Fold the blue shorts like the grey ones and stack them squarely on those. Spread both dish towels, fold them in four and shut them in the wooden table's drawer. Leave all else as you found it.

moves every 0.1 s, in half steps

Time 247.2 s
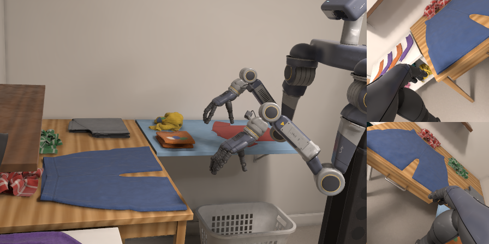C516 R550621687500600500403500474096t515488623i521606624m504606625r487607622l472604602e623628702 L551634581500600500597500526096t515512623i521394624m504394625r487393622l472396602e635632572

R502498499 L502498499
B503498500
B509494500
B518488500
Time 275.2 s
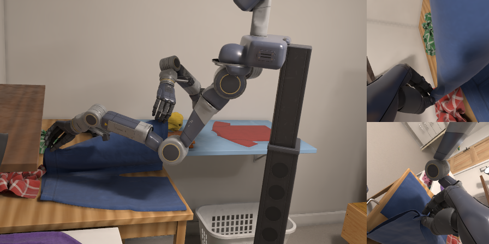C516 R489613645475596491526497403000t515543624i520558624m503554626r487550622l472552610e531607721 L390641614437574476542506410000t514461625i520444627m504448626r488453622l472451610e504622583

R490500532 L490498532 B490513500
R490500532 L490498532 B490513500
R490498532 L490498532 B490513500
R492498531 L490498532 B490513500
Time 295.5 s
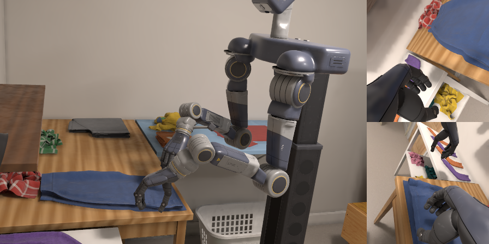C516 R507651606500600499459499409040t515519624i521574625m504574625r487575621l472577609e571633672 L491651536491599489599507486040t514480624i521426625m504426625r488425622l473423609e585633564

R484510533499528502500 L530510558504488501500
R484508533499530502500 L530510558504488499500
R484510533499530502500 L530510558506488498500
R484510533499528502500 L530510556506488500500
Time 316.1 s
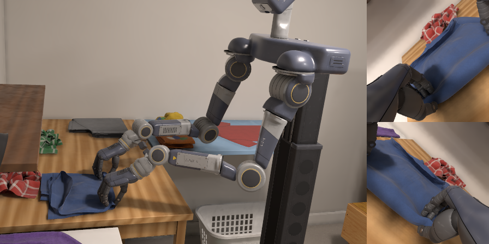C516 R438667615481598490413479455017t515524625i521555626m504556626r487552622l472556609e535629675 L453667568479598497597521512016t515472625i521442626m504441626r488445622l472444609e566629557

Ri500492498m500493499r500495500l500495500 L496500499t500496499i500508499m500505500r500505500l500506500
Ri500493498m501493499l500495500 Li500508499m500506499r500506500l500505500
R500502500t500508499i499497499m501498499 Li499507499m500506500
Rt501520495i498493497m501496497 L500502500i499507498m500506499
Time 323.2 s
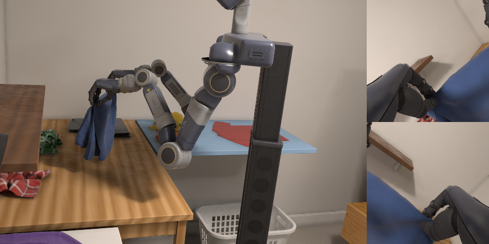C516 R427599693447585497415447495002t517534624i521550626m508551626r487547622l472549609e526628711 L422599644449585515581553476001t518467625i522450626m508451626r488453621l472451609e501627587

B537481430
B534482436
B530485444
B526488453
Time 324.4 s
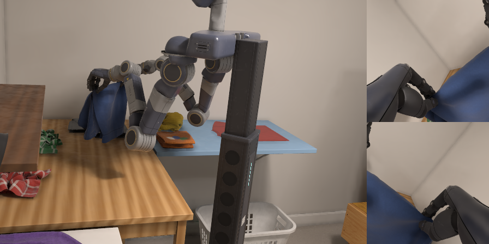C516 R430599743448585512417447519002t517534624i521550626m508551626r487547622l472549609e529628733 L411599697455585529571553454001t519467625i522450626m508452626r488453621l472451609e471627621

hold
hold
hold
R503498497 L503498497
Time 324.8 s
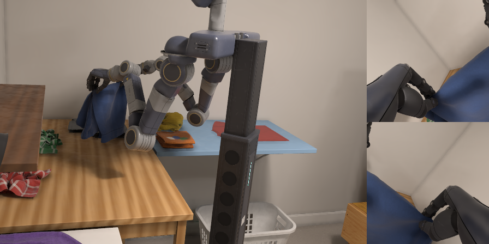C516 R429599744448585512417447519002t517534624i521550626m508551626r487547622l472549609e529628733 L410599698455585529571553454001t519467625i522450626m508452626r488453621l472451609e471627621

hold
hold
hold
hold
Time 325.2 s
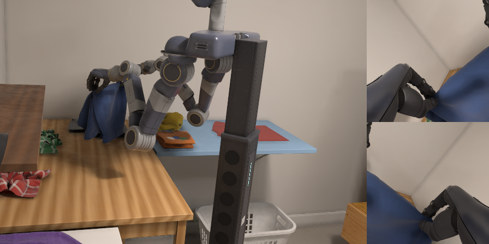C516 R429599744448585512417447519002t517534624i521550626m508551626r487547622l472549609e529628733 L410599698455585529571553454001t519467625i522450626m508452626r488453621l472451609e471627621

hold
hold
hold
hold
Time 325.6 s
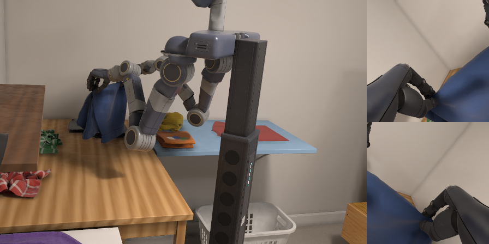C516 R429599744448585512417447519002t517534624i521550626m508551626r487547622l472549609e529628733 L410599698455585529571553454001t519467625i522450626m508452626r488453621l472451609e471627621

hold
hold
hold
hold
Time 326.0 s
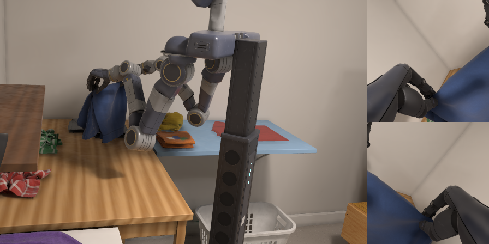C516 R429599744448585512417447519002t517534624i521550626m508551626r487547622l472549609e529628733 L410599698455585529571553454001t519467625i522450626m508452626r488453621l472451609e471627621

hold
hold
hold
hold
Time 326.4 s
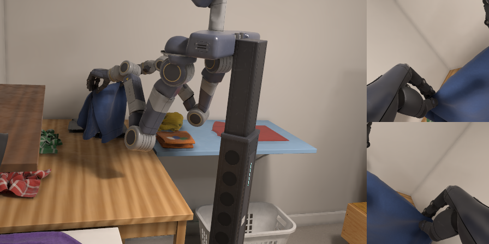C516 R429599744448585512417447519002t517534624i521550626m508551626r487547622l472549609e529628733 L410599698455585529571553454001t519467625i522450626m508452626r488453621l472451609e471627621

hold
R509496494500512500500 L491496506500512500500
R513494488501524502500 L482496517501524502500
R515494486502528501500 L478494518502528501500
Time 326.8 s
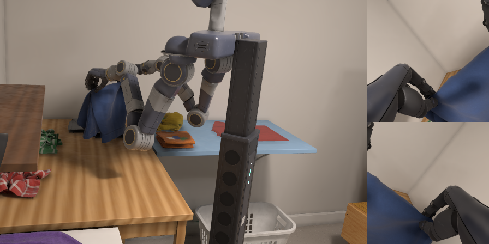C516 R431599743449585516420447526002t517534624i521550626m508551626r487547622l472549609e529629731 L408599700458585532567553448001t519467625i522450626m508452626r488453621l472451609e469626620

R515494488502528501500 L478494518502528501500
R516494490501528502500 L480494518502528501500
R516494490501528502500 L480494520502528501500
R515494488501530502500 L479492520501528502500
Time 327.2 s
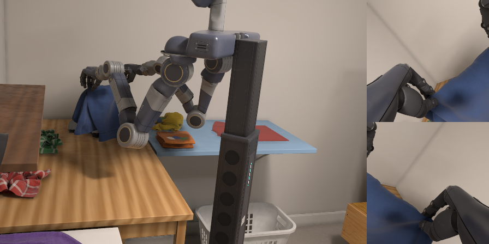C516 R434598741453584527428446542002t517534624i521550625m508551626r487547622l472549609e526629728 L404598705465584542554554435001t519467625i522450626m508452625r488453621l472451609e463624618

R515494488502530501500 L479494520501528502500
R516494490502528499500 L480494520502528501500
R516494490500528500500 L480494520502528499500
R516494490501528502500 L479492520502528499500
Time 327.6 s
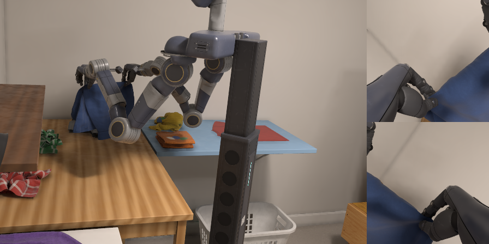C516 R437597739460583537439445557002t516534624i521550625m508551626r487547622l472549609e521628727 L399597710475584549538555426001t519467625i522450626m508452625r488453621l472451609e455619618

R514496492502526501500 L479494522502528501500
R506500500502522501500 L485502527502522501500
R501508512500518500500m497488494 L489508534502516499500
R499512519500514500500 L488512540500514500500
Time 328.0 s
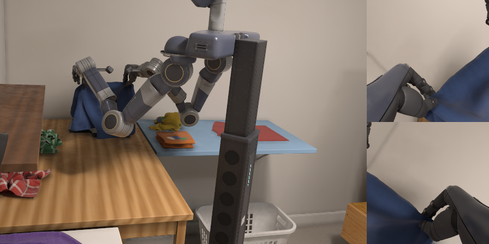C516 R438598739466583545450444566002t516534624i521550625m506551626r487547622l472549609e517627726 L394598717484583553525556421001t519466625i522450626m508452625r488453621l472451609e449613620

R497512519500512500500t503534485 L488512540501514502500
R496512518500514500500t503534484m504488494 L488512539501514502500
R496512516500514500500 L488510539500514500500
R496512516500514500500 L488510539500512500500
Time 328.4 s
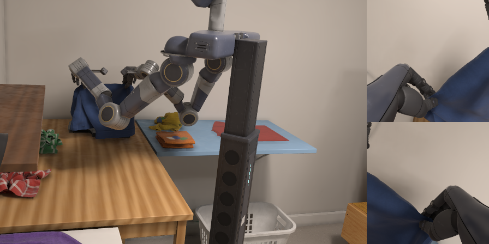C516 R437601744471583548457444571000t516534624i521550626m502549626r487547622l472549609e516626726 L391601726489583555516556418000t519466625i522450626m508452625r488453621l472451609e445608625

R496512518500512500500t503535484 L489512536500512500500
R496514522 L492514533
R495514528500502500500 L494514531
R495516528 L493516529
